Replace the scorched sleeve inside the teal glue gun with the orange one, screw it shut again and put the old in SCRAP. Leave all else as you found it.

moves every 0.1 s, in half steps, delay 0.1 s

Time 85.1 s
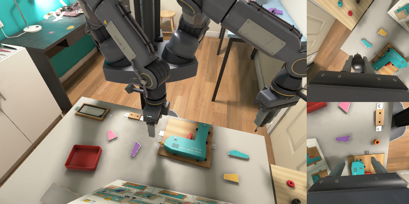C544 R502631349500600501530500595080e457517384 L588617343499600499404498473031e527528381

R583526468
R570526476
R548520484
R529512492
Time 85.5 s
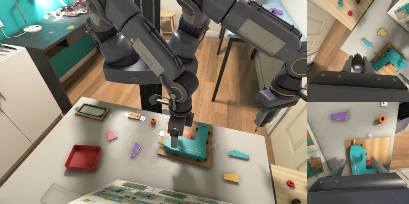C544 R519636342500600501530500595080e470529379 L588617343499600499404498473031e526528382

R511506499
hold
hold
hold
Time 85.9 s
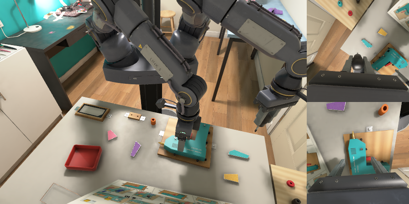C544 R524638341500600500530500595080e473532378 L587617343499600499404498473031e526528382

R499498502
hold
R497498500
R497498500
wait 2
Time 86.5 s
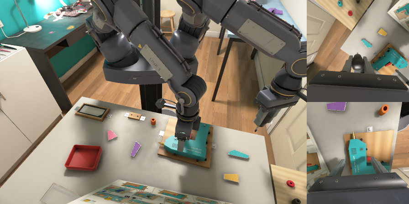C544 R523638341500600500530500595080e473532378 L587617343499600499404498473031e526528382

R499504502
R498512503
R496524502
R496530502
R496534502499500502500
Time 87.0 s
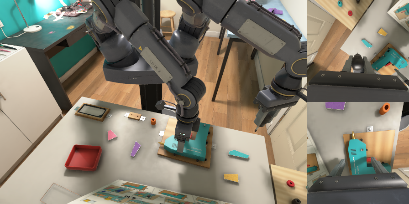C544 R523640341500600500530500595080e473533377 L587617343499600499404498473031e526528382

R499532502
R500524503
R499514502
hold
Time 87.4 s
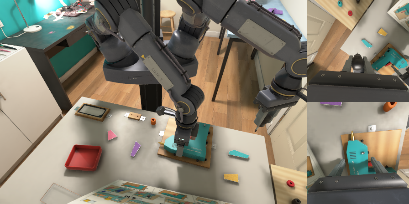C544 R523647341499600500530500595080e475537376 L588617343499600499404498473031e526528382

hold
R499498502500500500460
R499498502500500500460
R499498502500500500460
hold
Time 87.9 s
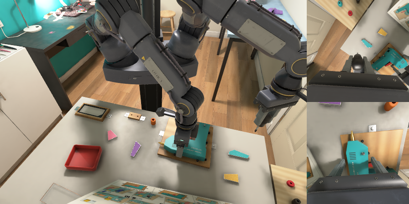C544 R523648341499600500530500595080e476538376 L587617343499600499404498473031e526528382

hold
R499500502498500499460
R499500502498500499490
R499500502500500500490
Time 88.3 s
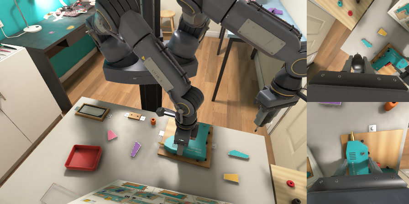C544 R523648341500600500530501595062e476538376 L587617343499600499404498473031e526528382

R499500502500500500490
hold
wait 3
R499496502
R499494502
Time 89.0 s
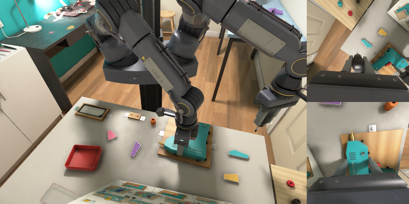C544 R523648341499600500530500595062e476538376 L587617343499600499404498473031e526528382

R499488502
R498486503
R499486502
R499490502
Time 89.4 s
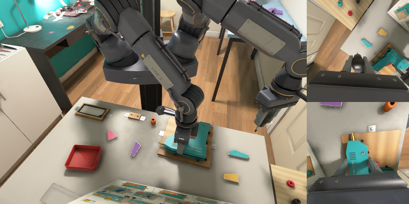C544 R523646341500600499530501595062e475537377 L587617343499600499404498473031e526528382

R499492502
hold
hold
hold
R499494502
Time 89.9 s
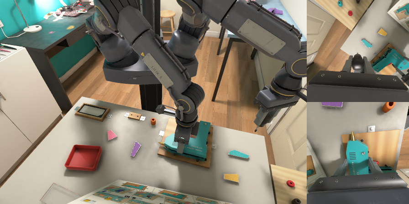C544 R523645341500600500530501595062e475536377 L587617343499600499404498473031e526528382

R496488502
R493478502
R483470502
R458472505
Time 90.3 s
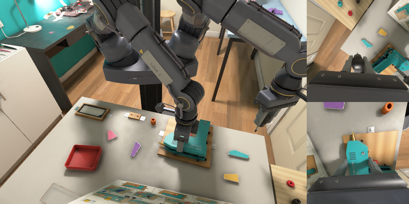C544 R522642341500600499530501595062e474534377 L588617343499600499404498473031e526528382

R431480507
R403490508
R384496509
R376498510
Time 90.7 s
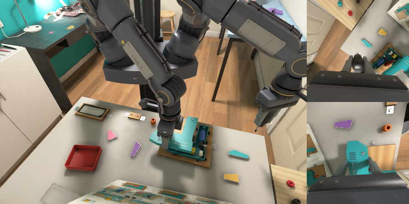C544 R507639342500600499530501595062e465527378 L587617343499600499404498473031e526528381

R376498510
R376500510
R375500511
R375500511
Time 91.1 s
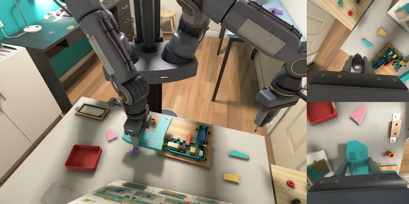C544 R481639344500600499530501595062e448520380 L587617343499600499404498473031e526528381

R375498511
R376498510
R376500510
R376500510
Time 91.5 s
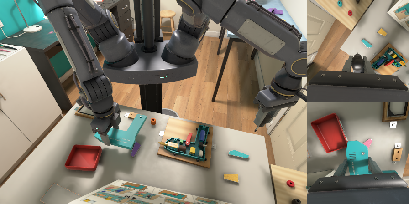C544 R458639346500600499530501595062e431517384 L587617343499600499404498473031e526528381

R379498509
R375498511
R377500511
R376500510
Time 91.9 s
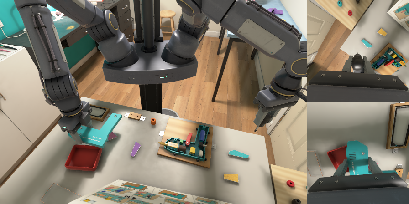C544 R429639349500600500530500595062e415516390 L587617343499600499404499473031e526528381

R376500510
R386502510
R397506508500500500500
R417518506
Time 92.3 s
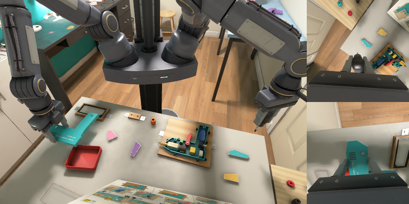C544 R404640351500600500530500595062e402517397 L587617343499600499404499473031e526528381

R442532506
R469544504
R489548504
R500542500
